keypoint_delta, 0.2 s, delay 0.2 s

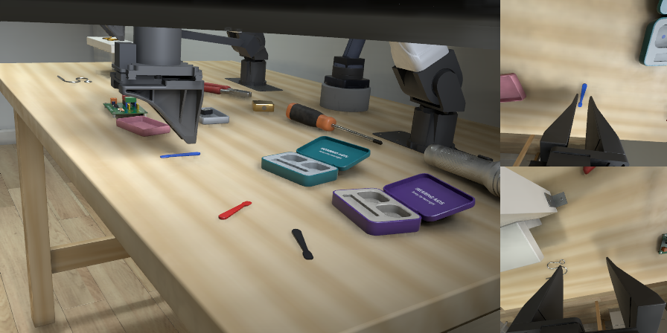R -282 84 1146, -1 100 1, 45 2 -89, 75. L -71 170 659, -2 100 -2, 43 -1 -90, 20. Camera 201, 2 31 95, 100 -6 0

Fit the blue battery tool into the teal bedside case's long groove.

L500518501499501500499501500
